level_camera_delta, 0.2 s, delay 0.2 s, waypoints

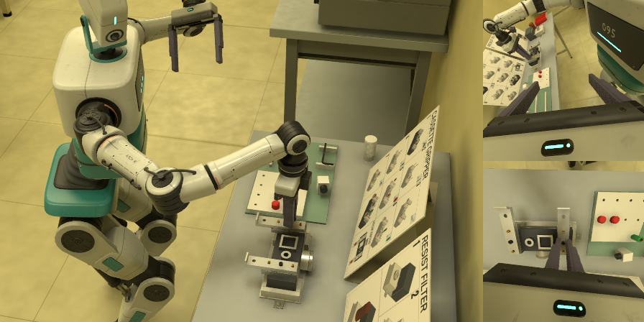R 101 1177 1150, 0 100 0, 33 0 94, 14. L -144 1008 1607, 5 63 -77, -93 32 20, 128. Base. Camera 1269, -1 65 76, 100 2 0

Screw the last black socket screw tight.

R500500499500498500486 L500500500 B500500501
